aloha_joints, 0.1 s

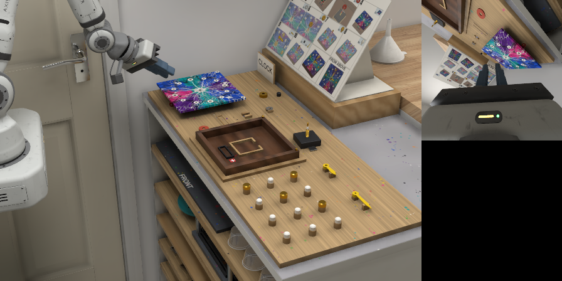R joints -31 19 140 30 -33 -54, 516 208 158, 77 15 -62, -55 66 -52, 16. Torso joints 555. Base. Camera 234 -1494 952, 20 84 -51, 97 -24 -2
[-0.548, 0.336, 2.448, 0.516, -0.576, -0.943, 0.14, 0.555, 0.000, 0.000, 0.000]

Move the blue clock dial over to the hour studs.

[-0.712, 0.526, 2.459, 0.613, -0.973, -1.119, 0.14, 0.555, 0.000, 0.000, 0.000]
